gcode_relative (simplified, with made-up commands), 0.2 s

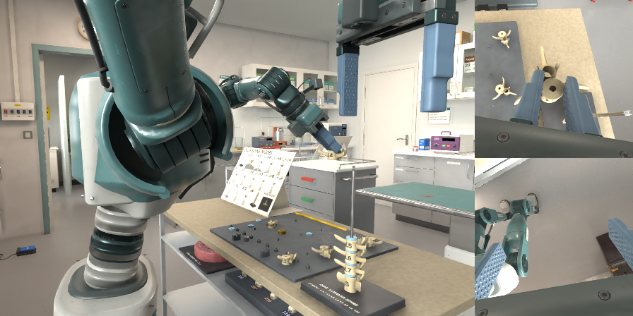R 257 -384 1255, 0 0 -100, 0 -100 0, 110. L 466 15 1180, 70 -9 -71, -13 -99 0, 22. Base. Camera -1 -672 1233, 31 95 -10, 95 -31 -1

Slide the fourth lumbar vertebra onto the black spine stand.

T2 G91 G1 X-21.2 Y-37.4 Z8.3 A0.1 B0.0 C-1.2 S19.2
